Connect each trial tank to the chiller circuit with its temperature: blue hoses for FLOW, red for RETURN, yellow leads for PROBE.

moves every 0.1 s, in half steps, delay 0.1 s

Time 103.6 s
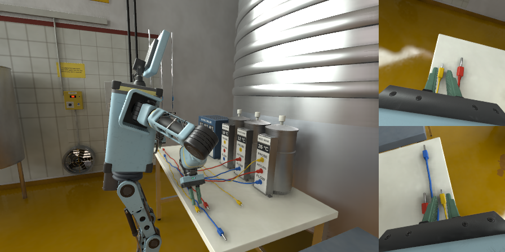C510 R515625441521582447407500463021e516539405 L431625655480582554594501535021e393528655

R500524500 L500522500
R500514500 L500514500
hold
hold
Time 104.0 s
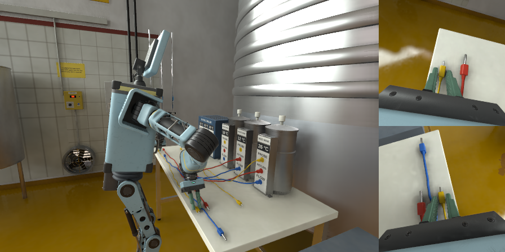C510 R515630441521582447407500463021e516542407 L431630655480582554594500534021e397530655

R500504500500498502479 L500500500500500500479
R500502500
hold
hold
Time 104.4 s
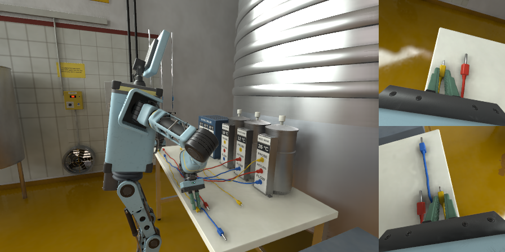C510 R515630441522582447407500462013e517542407 L431631655480582554594500534013e397530655

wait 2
R506482503 L508482503500502500500
R513462509500498500500 L518464504500504500500
R529446525500486500500 L535456508500516500500
R542440537500472500500 L553454514500528500500
